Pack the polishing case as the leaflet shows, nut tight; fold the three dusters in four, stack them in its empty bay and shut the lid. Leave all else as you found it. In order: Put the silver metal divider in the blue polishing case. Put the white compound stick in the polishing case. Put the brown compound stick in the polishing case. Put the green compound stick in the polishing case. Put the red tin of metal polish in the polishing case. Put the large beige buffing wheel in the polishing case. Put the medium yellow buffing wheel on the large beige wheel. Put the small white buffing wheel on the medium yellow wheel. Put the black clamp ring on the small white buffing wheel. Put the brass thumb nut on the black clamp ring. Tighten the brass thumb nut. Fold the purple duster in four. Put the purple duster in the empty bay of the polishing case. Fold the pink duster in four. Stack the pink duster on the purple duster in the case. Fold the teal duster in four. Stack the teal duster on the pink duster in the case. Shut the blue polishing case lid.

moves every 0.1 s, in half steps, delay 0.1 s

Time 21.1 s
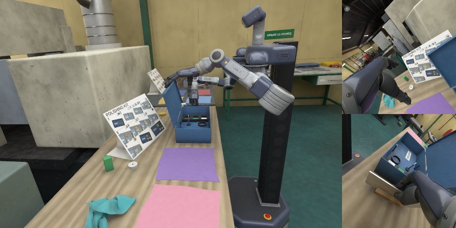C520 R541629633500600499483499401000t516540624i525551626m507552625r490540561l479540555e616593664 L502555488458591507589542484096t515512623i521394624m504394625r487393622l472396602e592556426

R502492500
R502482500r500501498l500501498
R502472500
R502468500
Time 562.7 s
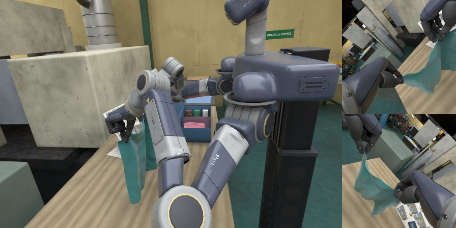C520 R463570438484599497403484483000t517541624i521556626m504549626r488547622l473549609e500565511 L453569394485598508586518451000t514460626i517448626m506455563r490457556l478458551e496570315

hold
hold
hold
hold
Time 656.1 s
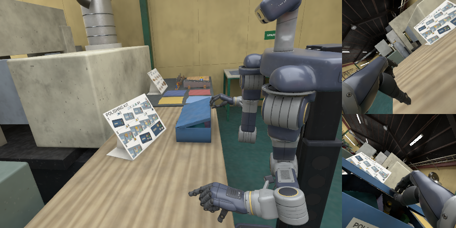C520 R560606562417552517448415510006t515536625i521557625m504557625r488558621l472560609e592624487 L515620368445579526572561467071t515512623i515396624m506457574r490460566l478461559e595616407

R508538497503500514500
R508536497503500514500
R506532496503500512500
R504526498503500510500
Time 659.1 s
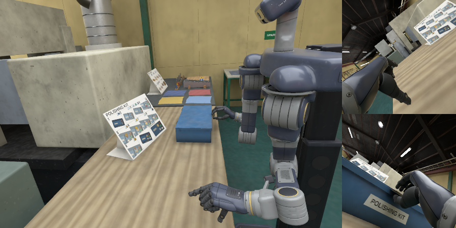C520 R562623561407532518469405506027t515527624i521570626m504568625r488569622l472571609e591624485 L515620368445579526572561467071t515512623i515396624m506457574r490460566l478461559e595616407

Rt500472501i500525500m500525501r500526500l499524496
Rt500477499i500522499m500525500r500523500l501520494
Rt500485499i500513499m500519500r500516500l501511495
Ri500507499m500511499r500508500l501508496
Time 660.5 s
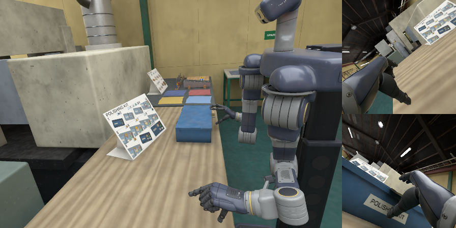C520 R563623561407532518469405506096t515488623i521604625m504607625r488607622l472603603e591624486 L515620368445579526572561467071t515512623i515396624m506457574r490460566l478461559e595616407

R522494495
R526494496498500498500
R528494496498500496500
R528490496
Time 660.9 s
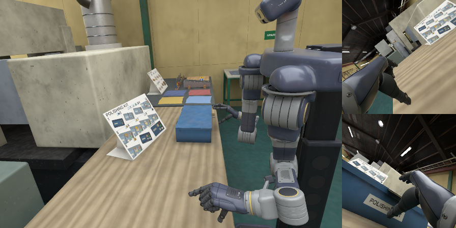C520 R568622561407533518467406506096t515488623i521604625m504607625r488607622l472603603e591624487 L515620368445579526572561467071t515512623i515396624m506457574r490460566l478461559e595616407

R528486496498500496500
R528484496498500494500e497498518
R528482498499500492500
R524480498499500492500
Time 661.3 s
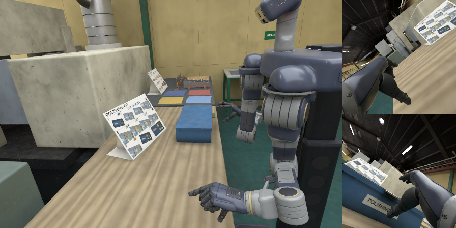C520 R575619560409537518464407507096t515488623i521604625m504607625r488607622l472603603e591624489 L515620368445579526572561467071t515512623i515396624m506457574r490460566l478461559e595616407

R522476499499500492500
R516472499499500492500
R512470499499502492500
R510468501499504492500
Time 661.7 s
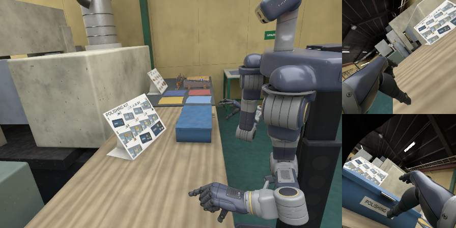C520 R579614560412543518458410509096t515488623i521604625m504607625r488607622l472603603e592624492 L515620368445579526572561467071t515512623i515396624m506457574r490460566l478461559e595616407

R508466503499504490500
R506466502497504490500
R504468500497504490500
R504470500499504490500
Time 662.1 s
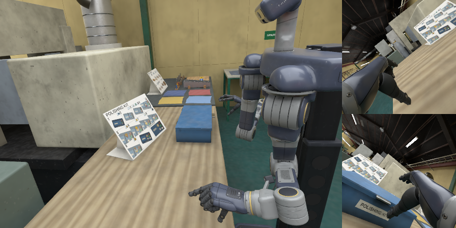C520 R580607561416550519451414512096t515488623i521604625m504607625r488607622l472603603e592623494 L515620368445579526572561467071t515512623i515396624m506457574r490460566l478461559e595616407

R504472500499502492500
R504476500498502494500
R504480500498502496500
R502484500500502496500
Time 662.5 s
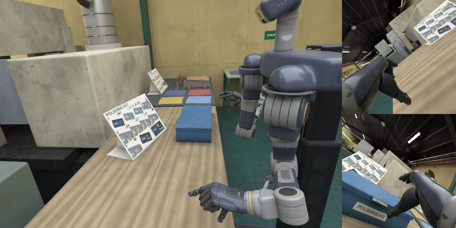C520 R581602561420556520446417514096t515488623i521604625m504607625r488607622l472603603e593623497 L515620368445579526572561467071t515512623i515396624m506457574r490460566l478461559e595616407

R502488500
hold
R500498498500500500500
R500500498
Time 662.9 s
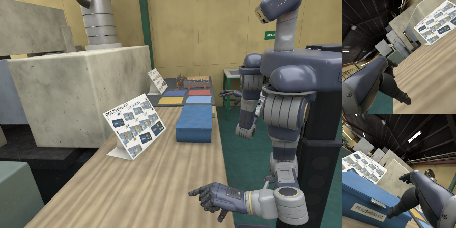C520 R582600561421557521445418514096t515488623i521604625m504607625r488607622l472603603e593623498 L515620368445579526572561467071t515512623i515396624m506457574r490460566l478461559e595616407

hold
hold
hold
hold
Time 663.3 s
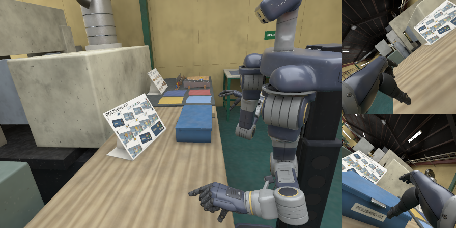C520 R581600561421557521445418514096t515488623i521604625m504607625r488607622l472603603e593623498 L515620368445579526572561467071t515512623i515396624m506457574r490460566l478461559e595616407

hold
hold
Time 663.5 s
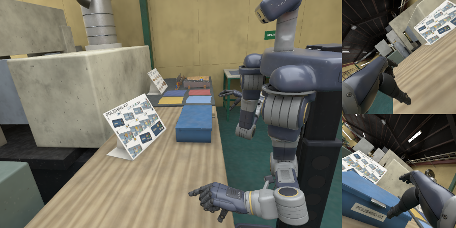C520 R581600561421557521445418514096t515488623i521604625m504607625r488607622l472603603e593623498 L515620368445579526572561467071t515512623i515396624m506457574r490460566l478461559e595616407

hold
hold
hold
hold
hold
hold
R500500500
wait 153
done
